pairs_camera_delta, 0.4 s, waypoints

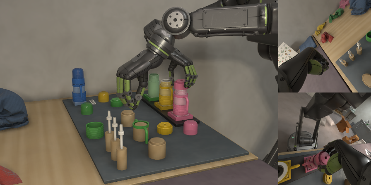R 161 -36 1235, 0 96 28, 94 9 -32, 47, tips 15 14 124, 22 76 125, 4 76 126, -12 67 121, -28 70 109. L -16 26 819, 0 96 29, 98 -6 18, 0, tips 15 -41 124, 22 -51 126, 4 -50 125, -12 -51 121, -28 -53 110. Base. Camera 470, -1 -96 -28

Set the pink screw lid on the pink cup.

R: position x=+0 y=+12 z=+4 rotation rx=-0.1 ry=+0.0 rz=+0.0 grip=-15 thumb thumb_x=+3 thumb_y=+41 thumb_z=-12 index index_x=-2 index_y=-23 index_z=-6 middle middle_x=+1 middle_y=-15 middle_z=-5 ring ring_x=+0 ring_y=-2 ring_z=+0 little little_x=+0 little_y=+0 little_z=+0 | L: position x=+0 y=+0 z=+0 grip=+1 thumb thumb_x=+0 thumb_y=-4 thumb_z=-1 index index_x=+0 index_y=+3 index_z=-1 middle middle_x=+0 middle_y=+0 middle_z=+0 ring ring_x=+0 ring_y=+0 ring_z=+0 little little_x=+0 little_y=+0 little_z=+0 | base forward=+0 left=+0 turn_left=+0.0
